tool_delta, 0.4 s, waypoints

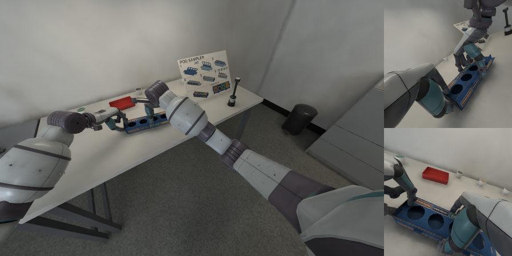R -253 512 578, -17 97 -15, -37 7 93, 53, tips 20 8 153, 21 108 155, 9 56 79. L -380 493 511, 18 95 26, -15 29 -95, 12, tips 22 -35 153, 23 -81 155, 9 -55 93. Base. Head -23 45. Camera 539, 0 71 71, 100 0 0

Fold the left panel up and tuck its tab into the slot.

R501501502500500500485t503530497i503468497m500500500 L504499506498501500499t501499500i500500500m500500500 B500500500
